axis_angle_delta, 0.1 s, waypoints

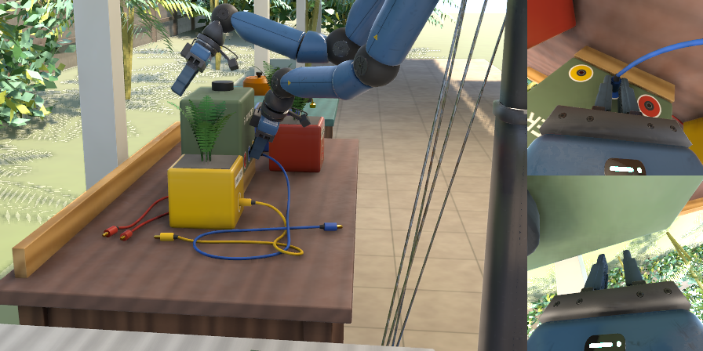R 708 -221 1077, 53 30 -80, -15 95 26, 30. L 506 -231 913, 38 -33 -86, 2 94 -35, 16. Base. Camera 283 1666 1361, 10 -96 -26, -99 -11 -1

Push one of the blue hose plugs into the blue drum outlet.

right position: -0.1 0.0 -0.1; rotation: -0.17 0.98 0.00 0.2
left position: -0.1 0.1 -0.1; rotation: 0.02 -0.61 0.80 0.2; gripper: 3.0
base: 0.0 0.0 0.0
